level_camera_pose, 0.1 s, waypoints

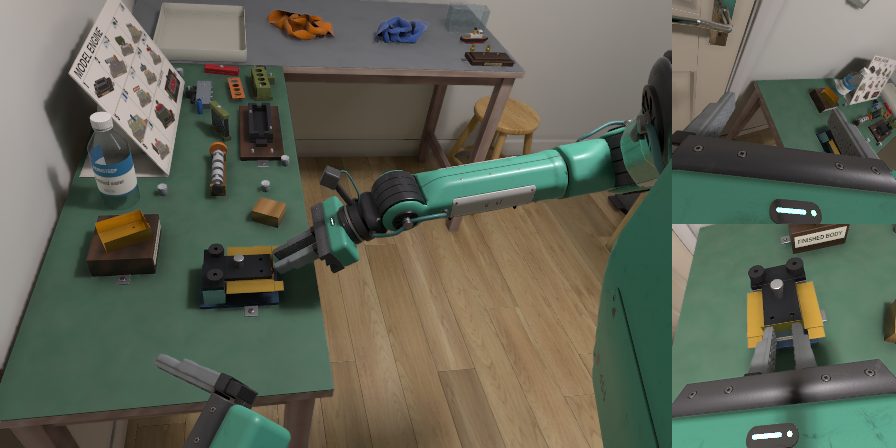R -26 594 536, -81 58 -12, -15 0 99, 20. L -119 395 159, -77 40 50, 38 -35 86, 110. Base. Camera 1379, 7 69 72, 99 -10 0
R494649384419558488485500599020 L470599290423540550538465586110 B500500500

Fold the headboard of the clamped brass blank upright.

R493648384419557487485500599020
